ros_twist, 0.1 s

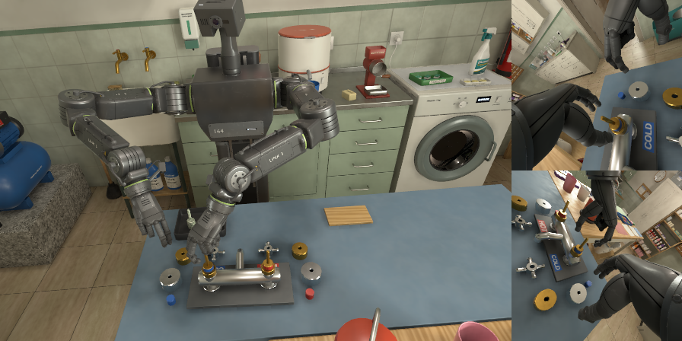R 553 -193 151, 0 0 -100, 85 52 0, 63, tips 12 2 104, 20 77 106, 6 78 105, -8 33 56, -18 33 50. L 615 -71 146, 0 0 -100, -69 72 0, 48, tips 12 -10 105, 20 -69 105, 5 -70 106, -8 -34 51, -18 -34 45. Base. Camera 1136 67 735, -82 -1 -57, 3 100 -6

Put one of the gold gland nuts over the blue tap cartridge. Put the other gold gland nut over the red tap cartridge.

right_twist: {linear: {x: -0.056, y: 0.033, z: -0.086}, angular: {x: 0.00, y: 0.04, z: 0.16}}
right_gripper: {position: 0.063}
right_thumb: {thumb_x: 0.000, thumb_y: 0.000, thumb_z: 0.000}
right_index: {index_x: 0.000, index_y: 0.000, index_z: 0.000}
right_middle: {middle_x: 0.000, middle_y: 0.000, middle_z: 0.000}
right_ring: {ring_x: 0.000, ring_y: 0.000, ring_z: 0.000}
right_little: {little_x: 0.000, little_y: 0.000, little_z: 0.000}
left_twist: {linear: {x: -0.075, y: 0.201, z: -0.019}, angular: {x: 0.00, y: 0.00, z: 0.00}}
left_gripper: {position: 0.063}
left_thumb: {thumb_x: 0.000, thumb_y: 0.000, thumb_z: 0.000}
left_index: {index_x: 0.000, index_y: 0.000, index_z: 0.000}
left_middle: {middle_x: 0.000, middle_y: 0.000, middle_z: 0.000}
left_ring: {ring_x: 0.000, ring_y: 0.000, ring_z: 0.000}
left_little: {little_x: 0.006, little_y: -0.006, little_z: 0.017}
cmd_vel: {linear: {x: 0.000, y: 0.000}, angular: {z: 0.00}}
